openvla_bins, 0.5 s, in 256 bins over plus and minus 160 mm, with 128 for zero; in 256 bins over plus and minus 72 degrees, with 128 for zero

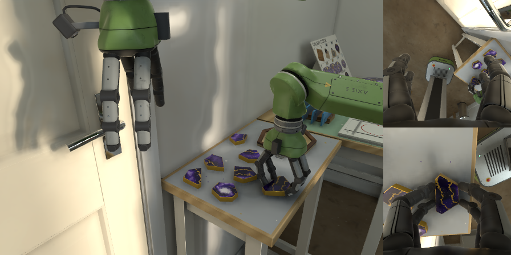R 223 138 680, 3 91 41, 71 27 -65, 38, tips 18 -27 147, 18 27 147, -18 31 147, -18 -30 147. L -73 -16 383, 3 91 41, 2 -41 91, 126, tips 18 74 147, 18 -74 147, -18 -74 147, -18 74 147. Base. Camera 432, -2 -91 -41

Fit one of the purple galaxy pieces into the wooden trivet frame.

137 100 134 129 144 135 47 128 128 128 128 128 128 128 128 128 128 128 128 128 128 128 128 128 128 255 128 128 128 128 128 128 128 128 128 128 128 128 128 128 128
